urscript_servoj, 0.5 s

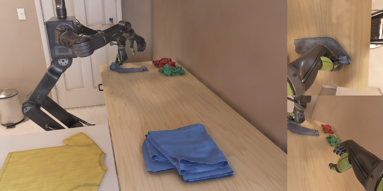R joints 84 71 -72 112 97 -55 -6, 476 -232 1031, 12 13 -98, 69 71 17, 43, tips 15 18 124, 21 76 125, 4 76 125, -12 76 122, -28 78 109. L joints 58 37 -68 106 68 -103 6, 379 183 836, -39 55 -74, -41 62 67, 0, tips 16 -40 125, 21 -53 126, 2 -49 125, -12 -47 121, -28 -49 109. Torso joints 393. Base. Camera 227 -1776 1423, 17 90 -41, 98 -19 -2
servoj([1.4636, 1.2405, -1.2589, 1.9569, 1.6963, -0.9597, -0.1023]) # right
rq_move(141) # right
set_thumb([0.015, 0.018, 0.124]) # right
set_index([0.021, 0.076, 0.125]) # right
set_middle([0.004, 0.076, 0.125]) # right
set_ring([-0.012, 0.076, 0.122]) # right
set_little([-0.028, 0.078, 0.109]) # right
servoj([1.0174, 0.6543, -1.1842, 1.8456, 1.1811, -1.7965, 0.1078]) # left
rq_move(255) # left
set_thumb([0.016, -0.040, 0.125]) # left
set_index([0.021, -0.053, 0.126]) # left
set_middle([0.002, -0.049, 0.125]) # left
set_ring([-0.012, -0.047, 0.121]) # left
set_little([-0.028, -0.049, 0.109]) # left
set_torso([0.393])
set_base([0.000, 0.000, 0.0000])

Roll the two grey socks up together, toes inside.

servoj([1.4645, 1.2410, -1.2581, 1.9579, 1.6970, -0.9606, -0.1015]) # right
servoj([1.0863, 0.5581, -1.3140, 1.7130, 1.1960, -1.8000, 0.1221]) # left
set_thumb([0.020, -0.078, 0.104]) # left
set_index([0.019, -0.029, 0.115]) # left
set_middle([0.005, -0.040, 0.120]) # left
set_little([-0.027, -0.049, 0.109]) # left
set_base([0.000, 0.000, 0.0002])
